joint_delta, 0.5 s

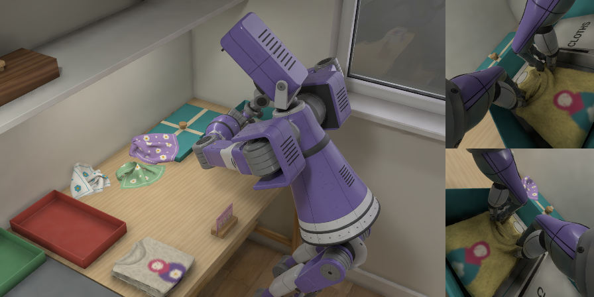R joints 96 79 -98 103 76 -29 5, 465 -346 36, -5 -2 -100, 90 42 -5, 0, tips 15 37 126, 20 52 126, 6 50 127, -12 47 122. L joints 88 -15 -90 65 31 -69 64, 470 -248 31, -5 2 -100, -91 41 5, 0, tips 16 -39 125, 22 -51 126, 8 -49 127, -12 -47 122. Torso joints 425. Base. Camera -515 1331 1281, 44 -70 -55, -85 -53 0

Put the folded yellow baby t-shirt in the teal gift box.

R502509505509496503502500t505538481i499479490m499487493r500500500 L505506504519495493506500t503464482i498521490m496512493r500500500 B500500500
